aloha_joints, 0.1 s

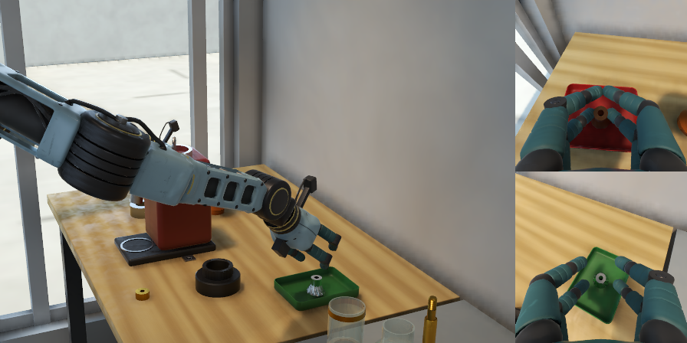R joints 54 53 -77 69 -100 21 -96, 650 -338 89, 68 23 -70, 32 -95 0, 35, tips 19 -26 131, 19 26 131, -19 25 131, -19 -25 131. L joints 35 5 -7 44 8 -24 90, 724 254 50, 81 -1 -59, -1 -100 0, 0, tips 19 9 128, 19 -5 127, -19 -16 131, -19 15 131. Torso joints 706. Base. Camera -90 -1253 642, 53 78 -33, 83 -56 1
[0.612, 0.090, -0.115, 0.767, 0.141, -0.424, 1.577, 0.00, 0.019, 0.009, 0.128, 0.019, -0.005, 0.127, -0.019, -0.016, 0.131, -0.019, 0.015, 0.131, 0.934, 0.927, -1.338, 1.203, -1.747, 0.374, -1.676, 0.31, 0.019, -0.026, 0.131, 0.019, 0.026, 0.131, -0.019, 0.025, 0.131, -0.019, -0.025, 0.131, 0.706, 0.000, 0.000, 0.000]

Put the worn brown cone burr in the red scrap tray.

[0.621, 0.085, -0.113, 0.732, 0.134, -0.401, 1.579, 0.00, 0.019, 0.009, 0.128, 0.019, -0.004, 0.126, -0.019, -0.004, 0.126, -0.019, 0.003, 0.126, 0.934, 0.927, -1.338, 1.203, -1.747, 0.374, -1.676, 0.31, 0.019, -0.027, 0.131, 0.019, 0.026, 0.131, -0.019, 0.025, 0.131, -0.019, -0.025, 0.131, 0.707, 0.000, 0.000, 0.001]
